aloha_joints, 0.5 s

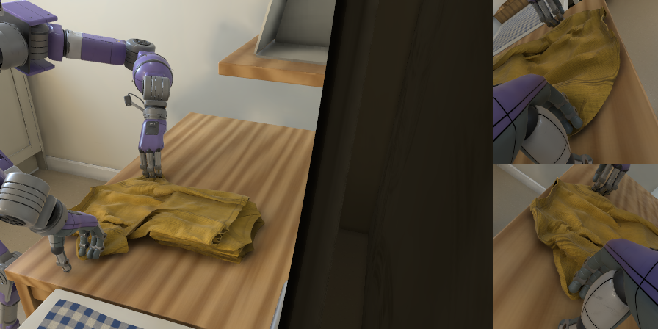R joints 99 39 -58 56 98 -87 -81, 596 -254 18, 0 -7 -100, -2 100 -7, 35, tips 15 22 124, 21 71 125, 3 72 125, -12 72 122. L joints 105 49 -81 101 86 -56 -17, 525 112 19, -2 7 -100, -40 91 7, 35, tips 15 -22 124, 21 -72 125, 4 -72 125, -13 -73 122. Torso joints 324. Base. Camera 1136 -702 592, -32 81 -49, 92 38 3
[1.830, 0.849, -1.415, 1.764, 1.504, -0.973, -0.304, 0.37, 0.015, -0.022, 0.124, 0.021, -0.072, 0.125, 0.004, -0.072, 0.125, -0.013, -0.073, 0.122, 1.736, 0.687, -1.012, 0.973, 1.714, -1.518, -1.408, 0.36, 0.015, 0.022, 0.124, 0.021, 0.071, 0.125, 0.003, 0.072, 0.125, -0.012, 0.072, 0.122, 0.324, 0.000, 0.000, 0.000]

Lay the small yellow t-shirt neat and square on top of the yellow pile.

[1.821, 0.882, -1.401, 1.783, 1.526, -0.966, -0.326, 0.37, 0.015, -0.022, 0.124, 0.021, -0.072, 0.125, 0.004, -0.071, 0.127, -0.013, -0.072, 0.122, 1.741, 0.693, -0.998, 0.954, 1.726, -1.537, -1.429, 0.36, 0.015, 0.022, 0.124, 0.021, 0.071, 0.126, 0.004, 0.072, 0.126, -0.012, 0.072, 0.122, 0.324, 0.000, 0.000, 0.000]
